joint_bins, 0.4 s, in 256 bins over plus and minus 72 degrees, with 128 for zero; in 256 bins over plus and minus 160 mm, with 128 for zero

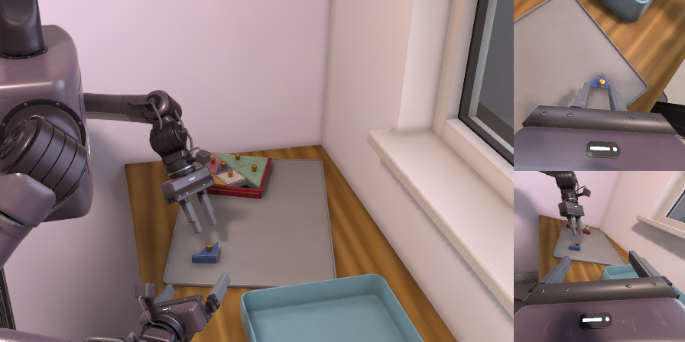R joints -45 14 27 120 -71 25 156, 297 -158 153, 54 84 -7, 78 -46 43, 110. L joints -6 49 -15 126 -65 -30 -128, 369 137 86, 28 -46 -84, -86 -51 0, 33. Torso joints 739. Base. Camera 137 -1140 959, 23 84 -49, 97 -26 1

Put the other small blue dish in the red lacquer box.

128 128 128 128 128 128 128 255 129 125 127 126 127 127 126 78 128 128 128 128
